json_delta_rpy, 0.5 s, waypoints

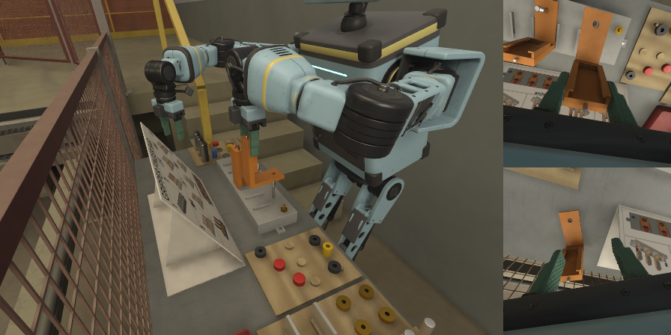R 587 -227 170, -1 0 -100, -47 88 0, 66. L 429 90 225, -1 0 -100, 0 100 0, 50. Base. Camera 660 674 546, -32 -79 -52, -92 39 -4

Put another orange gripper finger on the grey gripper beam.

{"right": {"position": {"x": -0.1, "y": 0.1, "z": -0.1}}, "left": {"position": {"x": 0.2, "y": -1.6, "z": -10.0}, "rotation": {"roll": -0.1, "pitch": 0.1, "yaw": -0.1}, "grip": 0.36}, "base": {"forward": -0.2, "left": 0.1, "turn_left": 0.0}}
